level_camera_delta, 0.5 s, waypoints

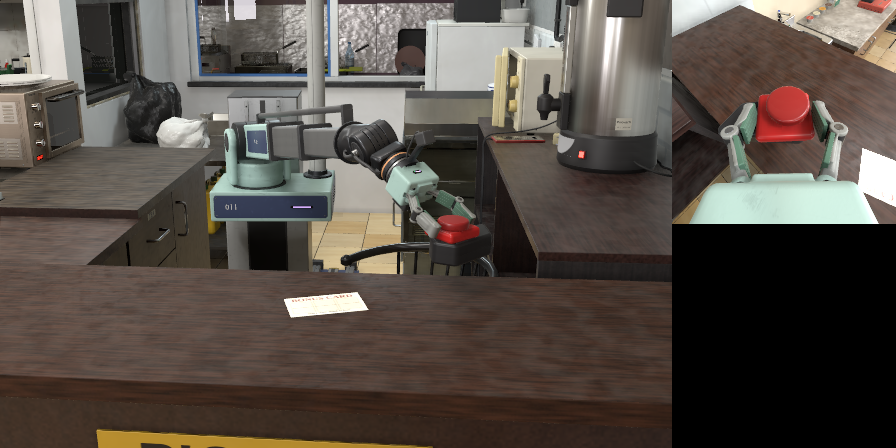R 188 375 1197, 53 46 -71, -80 0 -60, 69. Base. Camera 784, 0 30 95, 100 1 0

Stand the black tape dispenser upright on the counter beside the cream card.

R477548425497504498490
